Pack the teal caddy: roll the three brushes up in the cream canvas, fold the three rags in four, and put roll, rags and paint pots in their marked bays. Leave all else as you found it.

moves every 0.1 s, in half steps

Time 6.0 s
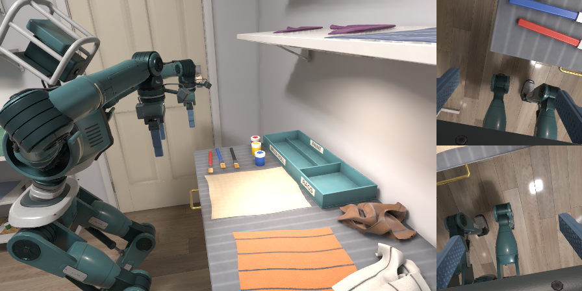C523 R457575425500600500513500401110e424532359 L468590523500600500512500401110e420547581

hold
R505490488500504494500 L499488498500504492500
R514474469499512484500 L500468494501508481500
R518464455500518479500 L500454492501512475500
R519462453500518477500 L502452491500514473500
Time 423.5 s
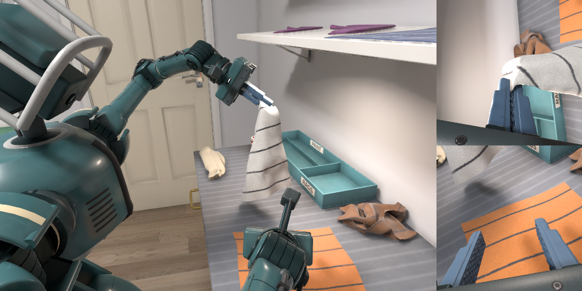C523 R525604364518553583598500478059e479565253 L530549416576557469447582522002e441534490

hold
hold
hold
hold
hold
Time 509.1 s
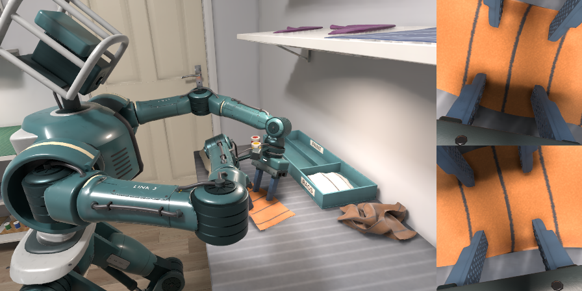C523 R512626425529594518553500415053e497568340 L526625433474595484447500585053e483560489

hold
L500508500
hold
hold
R500504500500500500490 L500508500500500500490
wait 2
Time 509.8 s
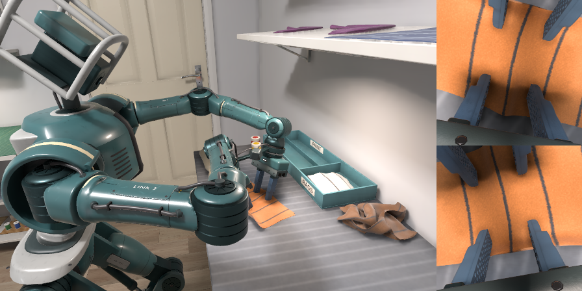C523 R512626425530594518553500415043e497568340 L526625433474595484447500585044e483560489

L500508500500500500497
hold
hold
R500504500501500502490 L500508500500500500490
hold
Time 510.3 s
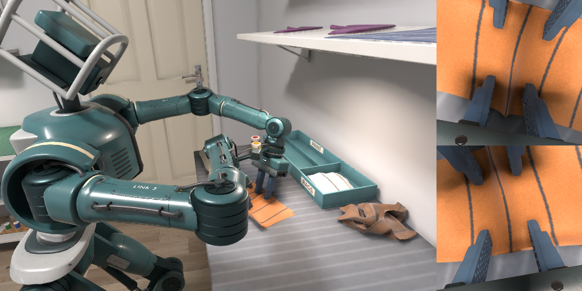C523 R512626425530594518553500415043e497568340 L526625433474595484447500585033e483560489

hold
R499504502501498502497
hold
hold
R498504501501500502490 L501508502500500500490
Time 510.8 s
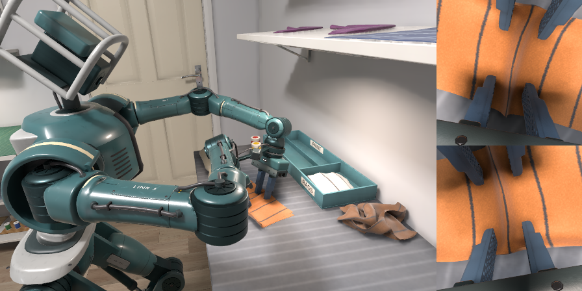C523 R512626425529594518553500415031e497568340 L526625433474595484447500585032e483560489

hold
hold
L500508500500500500497
hold
hold
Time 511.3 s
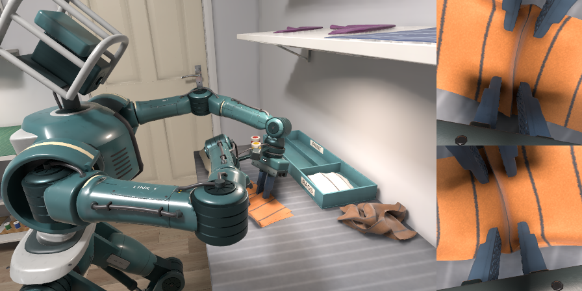C523 R512626425529594518553500415021e497568340 L526625433474595484447500585020e483560489

R500504500500500500490 L500508500500500500490
hold
hold
R498504501501500502497
hold
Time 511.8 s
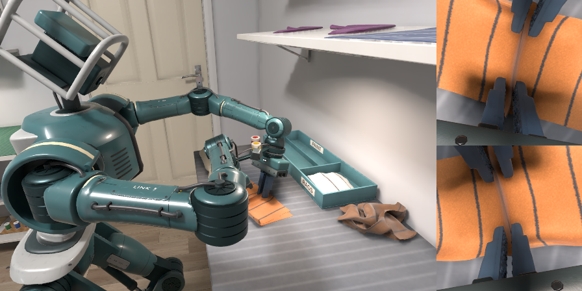C523 R512626425529594518553500415007e497568340 L527625433475595483447501585011e483560489

R498504501501500502503
R498504501500500500495 L499508502501500502495
R500504500498500501495 L499508502501500502495
L499508502501500502495
L501508502500500500500
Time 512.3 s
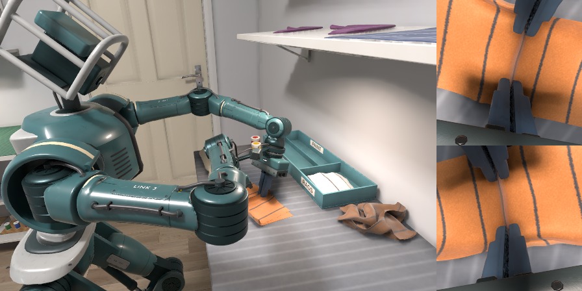C523 R512626425529594518553500415002e497568340 L526625433474595483447500585002e483560489

hold
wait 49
R500496500 L500502500
R500490500 L500496500
R500486500 L501488502
R499484498 L501484502
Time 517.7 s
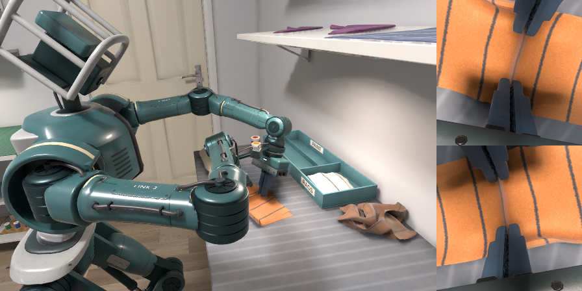C523 R512624425529594518553500415002e497567340 L526623433474595484447500585002e482560490

R500482500 L500482500
R500482500 L502482499
R500482500 L502482499
R500482500 L500484500
R498482501 L500484500e498482499
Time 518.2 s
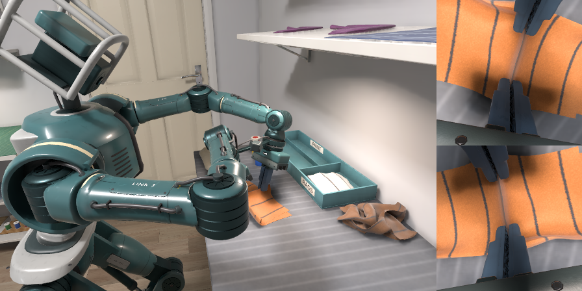C523 R512620425529594518553500415002e497565340 L527619433474595483447500585002e482558490

R498482501 L500484500e498484499
R500482500 L500484500
R500484500 L501484502
R499490498
hold
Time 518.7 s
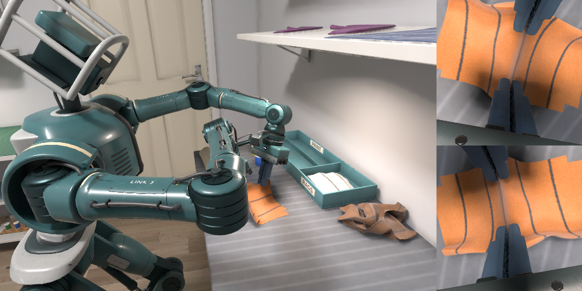C523 R512615425529594518553500415002e497563340 L526615433474595483447500585002e482555490

R500500500 L502500499
hold
L500500500
hold
R500494500 L500496500
R500486500 L500486500
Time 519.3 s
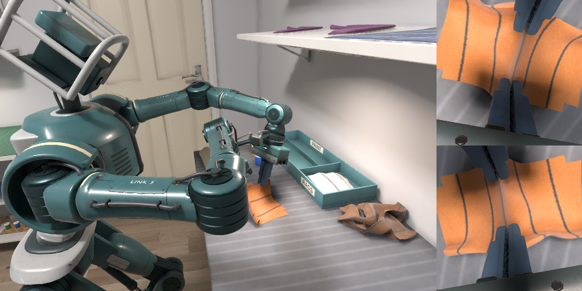C523 R512614425529594518553500415002e497563340 L526614433474595484447500585002e482555490

R500478500 L500480500
R500476500 L500478500
R500476500 L501478502
R498476499 L501478502
R498476501 L502478499
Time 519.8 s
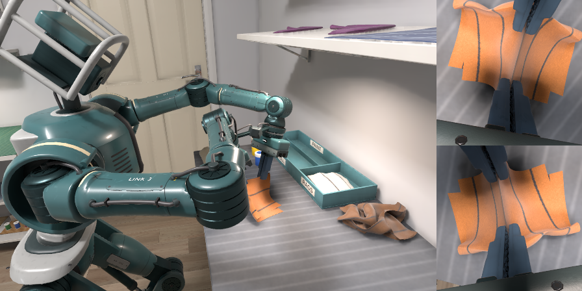C523 R512608425529594518553500415002e497560340 L526608433474595483447500585002e481552490

R500476500 L502478499
R500478500 L500480500
R499478498 L500480500
R500482500 L502484501
R500490500 L502492501
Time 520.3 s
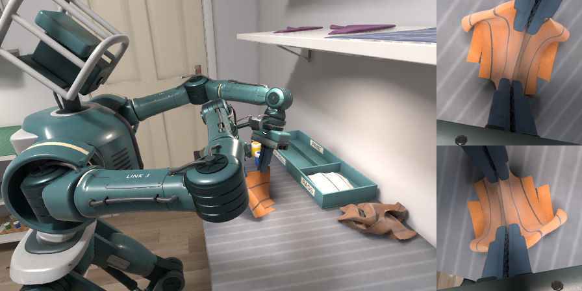C523 R512602425529594518553500415002e496557340 L526603433474595483447500585002e481550489

hold
hold
hold
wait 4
R493508496e498496494 L495508497
R489516493 L490516495
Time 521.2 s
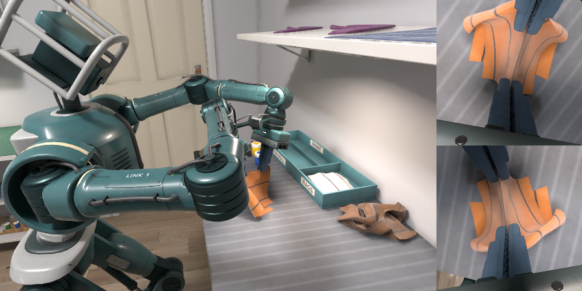C523 R512602425529594518553500415002e496557340 L526603433474595483447500585002e481550489

R488518493 L490520495e499500504
R489520493 L492520494
R489520493 L490518495
R488518493 L489520493
R488518493 L489518493
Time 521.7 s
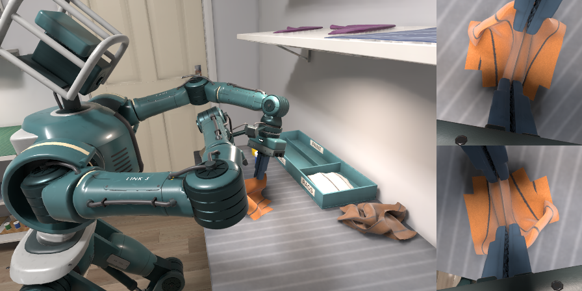C523 R509607423529594518553500415002e496559338 L523608431474595483447500585002e481551491

R489518493 L490518495
R492518494 L493518496
R493516496 L494518495
R493516496 L495518497
R494518495 L495518497
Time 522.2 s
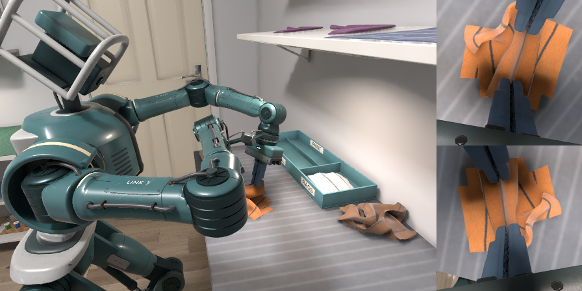C523 R507612422529594518553500415002e496561337 L521613430474595484447500585002e481553492

R494518495 L495516497
R493516496 L494516495
R493516496 L494518495
R495516497 L495516497e500500500
R497510497 L498510499
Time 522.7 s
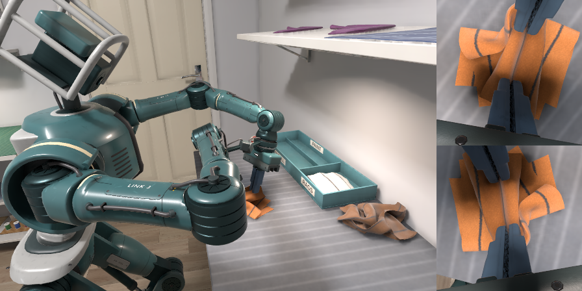C523 R505617420529594518553500415002e496564336 L519618429474595484447500585002e481555492

R498502499
hold
hold
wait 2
R500496500500500500509 L501496502500500500509
R500494500500500500520 L501494502500500500520
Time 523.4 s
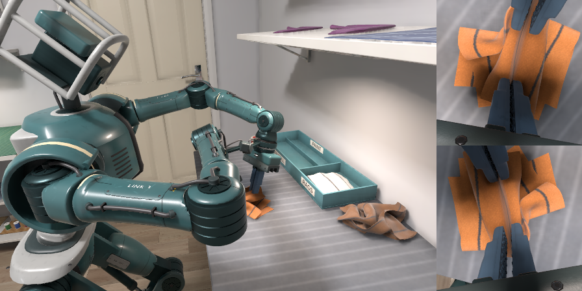C523 R505617420529594518553500415012e496564336 L519618429474595484447500585007e481555492

R500492500 L500492500
R500490500500500500507 L499490498500500500513
R497478497 L502478501
R494466495 L507464504
R493458496 L507456504
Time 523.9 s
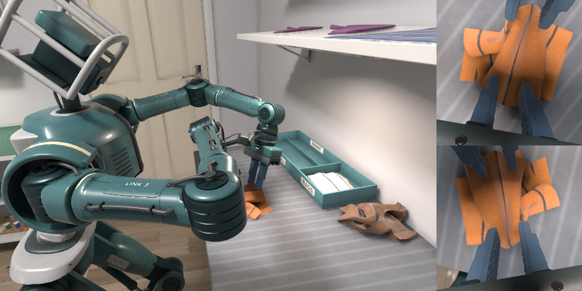C523 R504611420529594518553500415024e495561335 L520612429474595483447500585024e481553492

R494460493500496500505 L506458505500498500505
R503472489500486500500 L502470514500488500500e492480515
R514486483500476500503 L496484522500476500503e485482534
R518492482500470500500e485498465 L491492526498470501500e485488542
R517492480500470500503 L491492526499468502503e481490543
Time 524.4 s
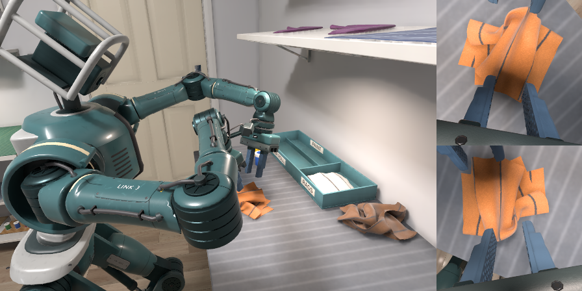C523 R506605416525594523568500427035e493559329 L520605434477595478432501574035e478548498

R517492480500470500500 L493492527499470502500e481490541
R517492480500470500503 L493492527498470501503e479490542
R517492480500470500500 L493492527498470501500
R515492481499470498503 L491492526499470502503
R517492480501470498500 L491492526499470502500
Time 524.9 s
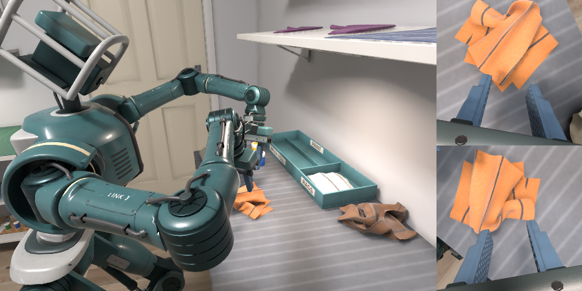C523 R511603411517594530586500449041e489560321 L518603442483594471414500551041e473546509

R517492480500470500503 L493490527498470501503
R515494481500470500500 L493492527500470500500
R515494481500470500500 L493494525501470502500e474486531
R518496482499470498500 L489496520500470500500e473484529
R519498486499470496500 L486496515499470498500e471486529
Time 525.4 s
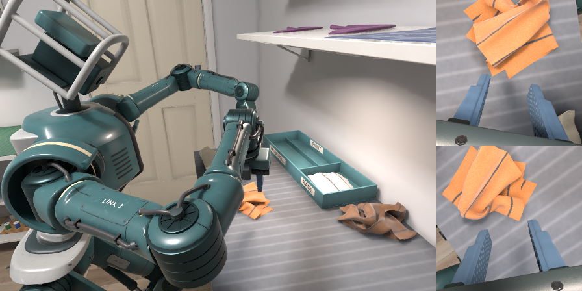C523 R515601405508594533597500476044e487562317 L515602448493594467403501524044e466543518

R517500489501470496500 L483500513499470496500e471490529
R517500489501470496500 L483500511499472496500e471488527
R517500487500470494500 L483500511501472496500
R517500487500470494500 L483498511501470498500
R517500487499470496500 L483498513499470498500
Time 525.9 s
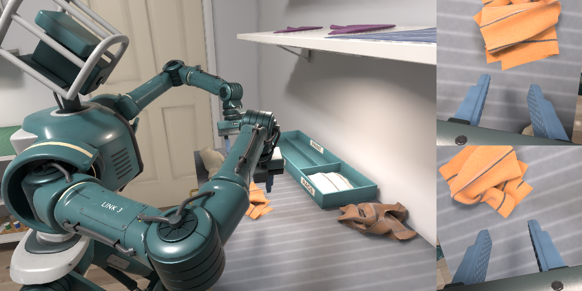C523 R520601402502594535600496505044e486564316 L510601452506594467400504495044e458539525

R517500487499470496500 L483500513499470496500
R516500489501470496500 L483500511501470496500
R517500487501470496500 L483500511501470496500e472480512
R517500487501470496500 L483500513499470498500e474480510
R515500487501472496500 L483500513499472498500
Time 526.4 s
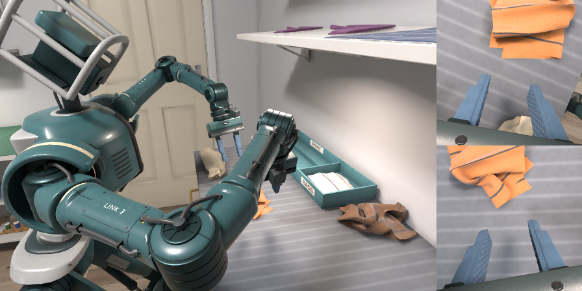C523 R524601398495593535594492534044e487565317 L506601456519594470406508467044e450535530

R510500493499484496500 L490500507499484498500
hold
hold
R500500500500500500500
hold
L501502498
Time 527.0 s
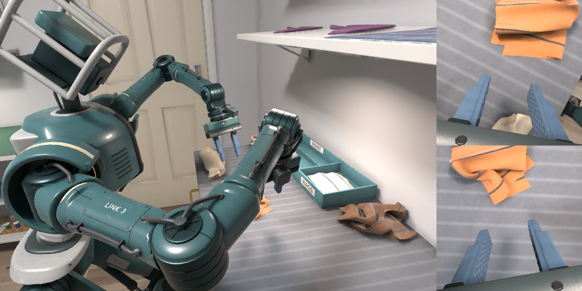C523 R525601398494594535592491538044e487565318 L505602456521594471408509463044e448535531

L512520484499498504500
L522540468498498507503
L527550463498498507500
L527548463497498505500
L527548463497498505500
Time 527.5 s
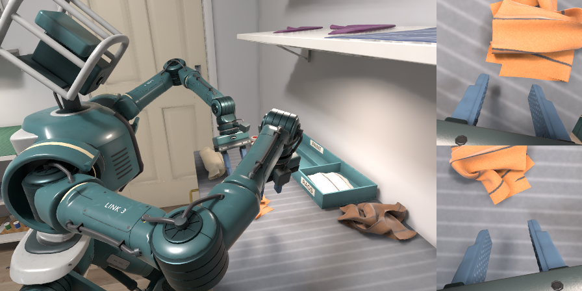C523 R525601398494594535592491538044e487565318 L511613447516594470408503461047e459538524

L525548464498498507500e543518462
L517540474497498505500e531514470
Re500496500 L508532485
L503530491
L503528491
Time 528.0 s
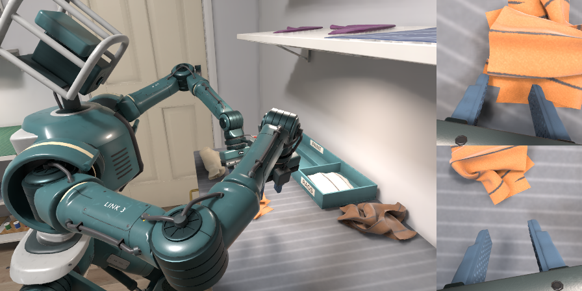C523 R525601398495594535592491538044e487565318 L515623442513594469408500460047e466543517

L502522493
L499512498
L500508500
L501510502
hold
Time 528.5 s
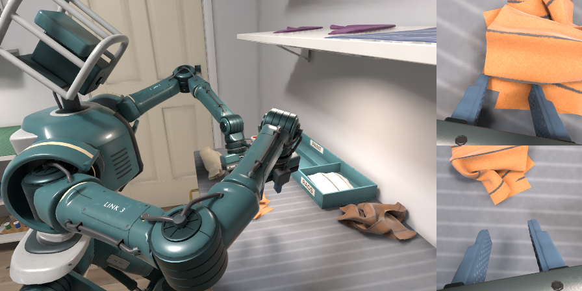C523 R525601398495594535592491538044e487565318 L515625441514594468408500460047e468544516

hold
L500510500502500499490
hold
L501510502
hold
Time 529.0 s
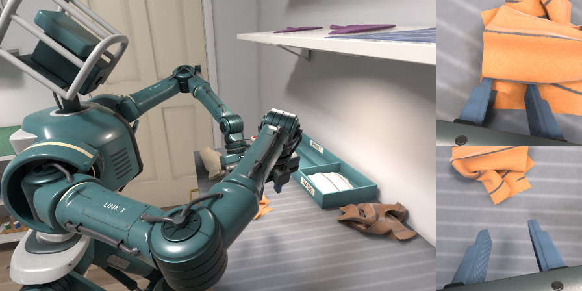C523 R525601398495594535592491538044e487565318 L514625441513594468408499460038e468544516

L503510503502500499490
hold
hold
L505510503501498498500
L505510503501498498490
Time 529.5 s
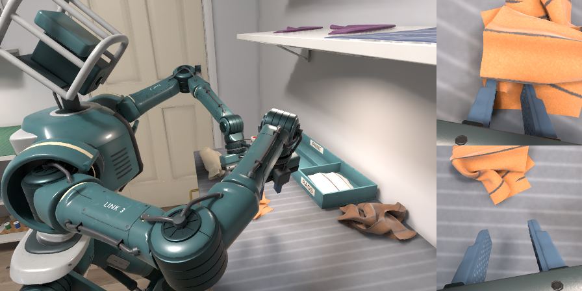C523 R525601398495594535592491538044e487565318 L514625440513594468409499460024e468544516

hold
hold
hold
L503512503502500499490
hold
hold
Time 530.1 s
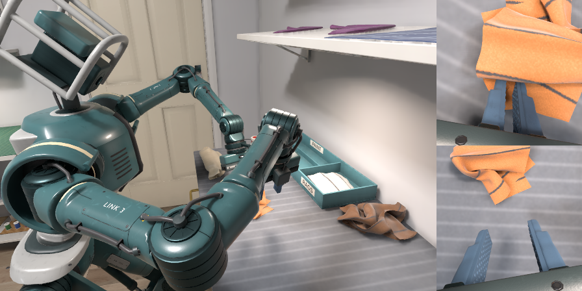C523 R525601398495594535592491538044e487565318 L514625440514594468408500460010e468544516

hold
L503512503502500499495
L503512503502500499495
hold
hold
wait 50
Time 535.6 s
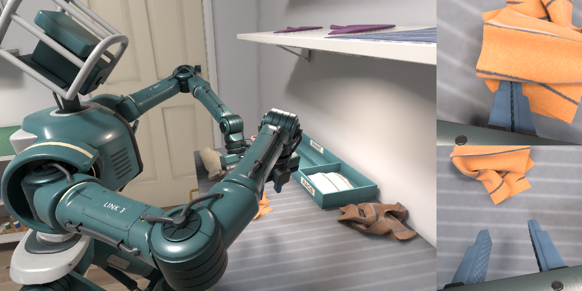C523 R525601398495594535592491538044e487565318 L515625440514594469408500460001e468544516

L499500504
L498490507
L498480507
L498472507
L500472506
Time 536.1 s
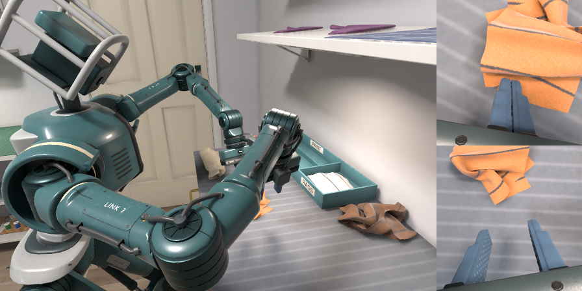C523 R525601398494594535592491538044e487565318 L514620442514594469408500460000e466543517

L498476507
L497476505e490488507
L497476505e491486505
L499486504e494490502
hold
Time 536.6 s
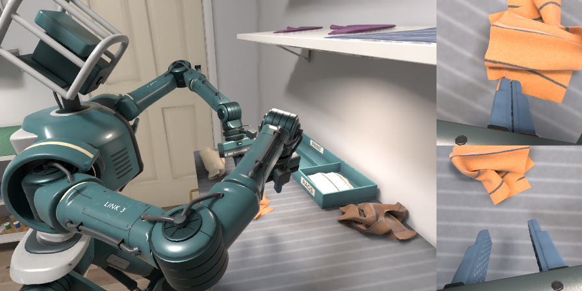C523 R525601398494594535592491538044e487565318 L514615444514594469409500460000e464540519

hold
hold
L502504499507498502511
L502508499512494507521
L504510499515494508500
L502512499517494509518
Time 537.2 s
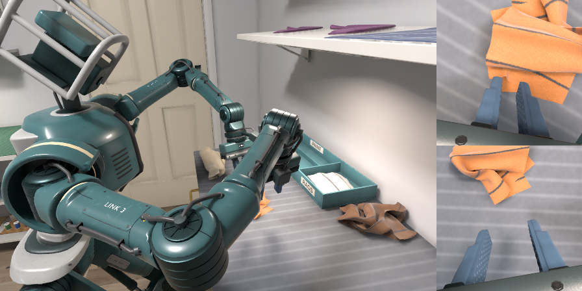C523 R525601398494594535592491538044e487565318 L514617443511597477410500457021e466538514

L502512499517492509500
L502512499515494508500
L501518498509496503500
L503524495
L502526493
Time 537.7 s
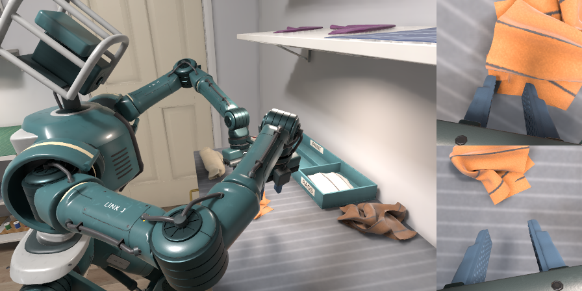C523 R525601398494594535592491538044e487565318 L515621443507599488412500453032e471538507

L503526495
L501520498e506504492
L502512499
L502508499500500500500
L500510500
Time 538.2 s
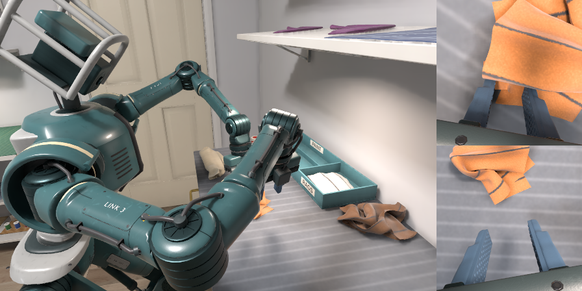C523 R525601398494594535592491538044e487565318 L515625442507599488412500453032e472540506

hold
hold
L500502500
L500498500
L503496495
L503498491
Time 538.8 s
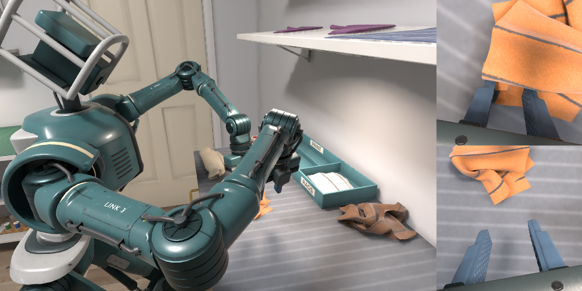C523 R525601398494594535592491538044e487565318 L515625441507599488412500453032e472540505

L502502493
L501506498
L500508500
L500508500
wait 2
L500510500500500500493
hold
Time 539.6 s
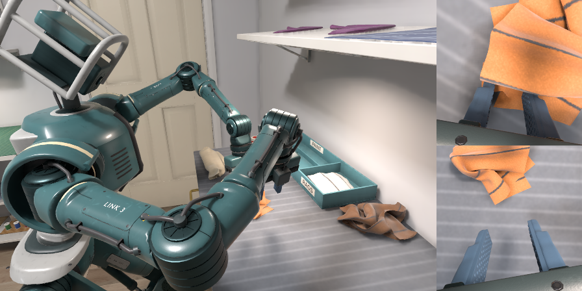C523 R525601398495594535592491538044e487565318 L516625441507599488412500453032e473540505

hold
hold
L501508502500500500494
hold
hold
hold
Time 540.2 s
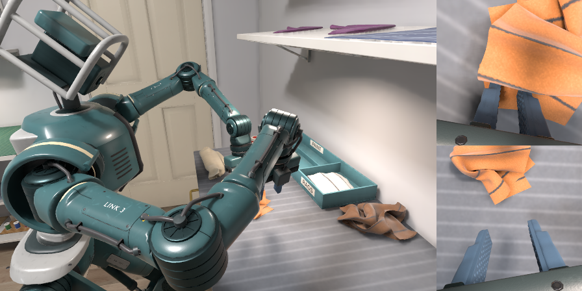C523 R525601398494594535592491538044e487565318 L515625440506599487412499453020e473540505

L502510501502500499494
hold
hold
hold
L501510502500500500494
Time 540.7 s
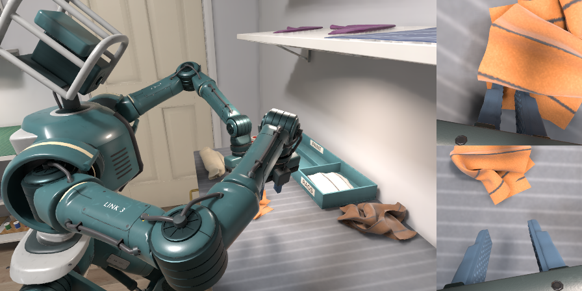C523 R525601398495594535592491538044e487565318 L516625440506599488412500453015e473540504

hold
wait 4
L500500500500500500504
hold
L500502500500500500497
hold
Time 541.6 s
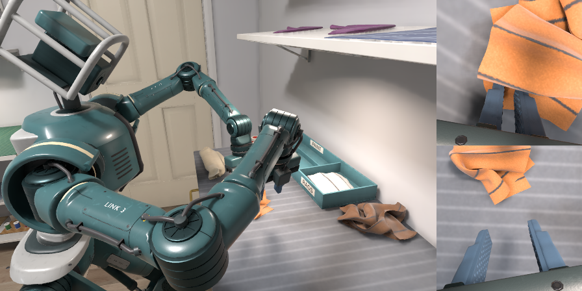C523 R525601398494594535592491538044e487565318 L516625440506599488412500453010e473540505

hold
L500504500
L500508500500500500495
L500508500500500500495
hold
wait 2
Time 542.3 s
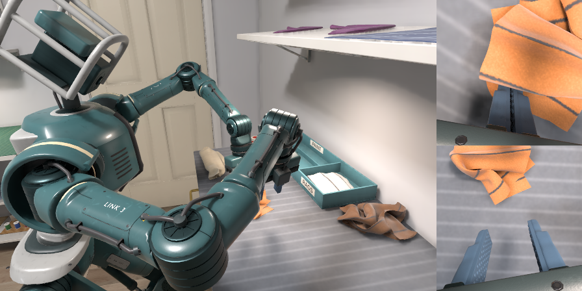C523 R525601398495594535592491538044e487565318 L516625440507599488412500453002e473540505

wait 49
L499494502
L497480505
L498468507
L497466509
L494468523495502497500
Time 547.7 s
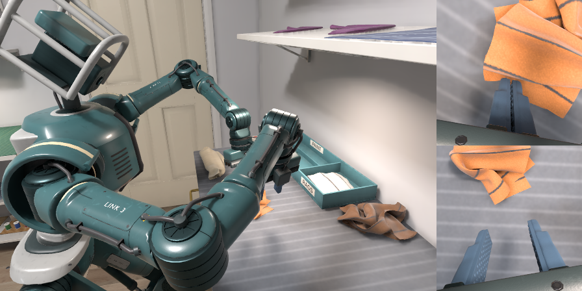C523 R525601398494594535592491538044e487565318 L515620442507599488412500453001e471538507

L492472538490506495500e463490553
L490472545488508493500
L490474545488506493500
L492480542488506495500
L491488540491506497500
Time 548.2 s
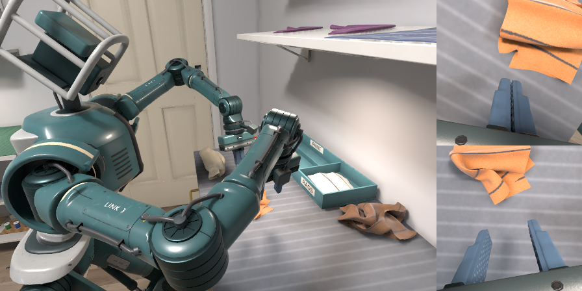C523 R525601398494594535592491538044e487565318 L513612453511597477409500458001e460538522

L491494540493504496500
L491494540493504496500
L491494540493504496500e463510536
L492494538493504498500e465508531
L496496522496502499500
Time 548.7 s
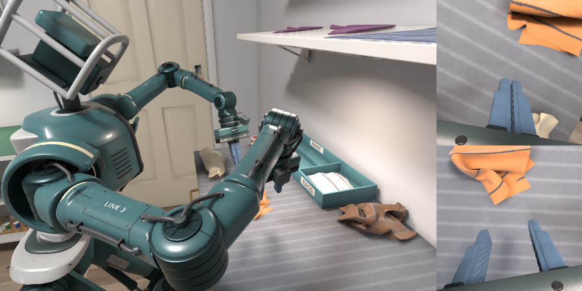C523 R525601398494594535592491538044e487565318 L511611463513594470408500461001e450542533

hold
L500500500
hold
L502500499500498500507
L506500492503486503500
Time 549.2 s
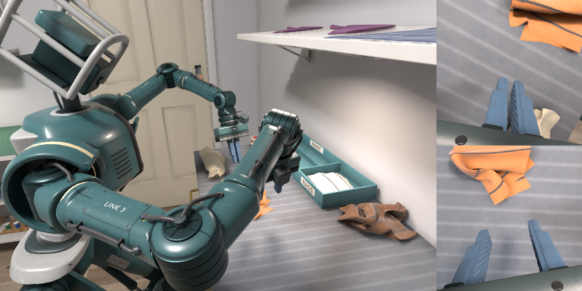C523 R525601398494594535592491538044e487565318 L511610465513594469408500460006e449542533

L508498485504472507507
L511498480504468507500
L511498480506466507506
L510498478506466507500e523472466
L510498478504466507506e523472464
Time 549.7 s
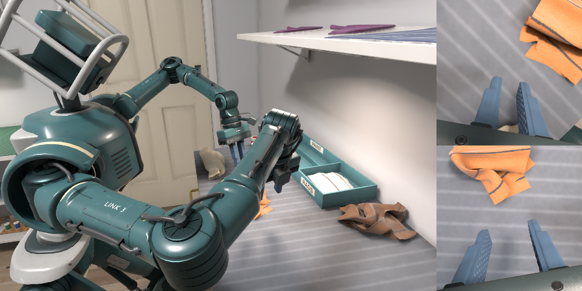C523 R525601398494594535592491538044e487565318 L513610459516596478425497433023e455537526

L509498481504466507500
L509498481507466508506
L511498480507466508500
L511498480504468507507
L509498481504468507500
